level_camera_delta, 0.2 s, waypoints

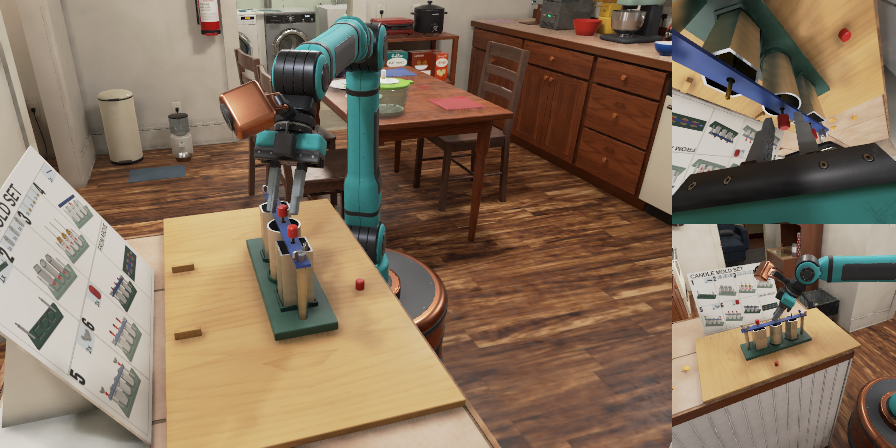R -90 374 807, -13 85 -52, 97 0 -24, 28. Base. Camera 537, 0 45 89, 100 1 0

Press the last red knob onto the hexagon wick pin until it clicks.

R502484499500500500500 B501500500
